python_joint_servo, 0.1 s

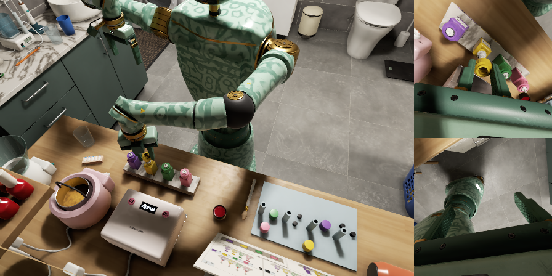R joints 148 74 -98 140 -99 130 -156, 289 -282 284, 0 0 -100, 0 -100 0, 110. L joints 109 6 -99 75 131 -103 139, 538 -8 136, 0 1 -100, -63 78 1, 28. Torso joints 252. Base. Camera 792 431 805, -50 -36 -79, -54 84 -4
right.servo_j([2.587, 1.288, -1.706, 2.452, -1.732, 2.260, -2.731])
right.gripper.move(0.110)
left.servo_j([1.906, 0.104, -1.721, 1.307, 2.292, -1.794, 2.420])
left.gripper.move(0.028)
torso.move(0.252)
base.move(0.000, 0.000, 0.000)

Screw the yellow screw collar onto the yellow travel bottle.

right.servo_j([2.587, 1.289, -1.706, 2.452, -1.731, 2.260, -2.732])
left.servo_j([1.906, 0.094, -1.720, 1.298, 2.283, -1.785, 2.427])
left.gripper.move(0.000)
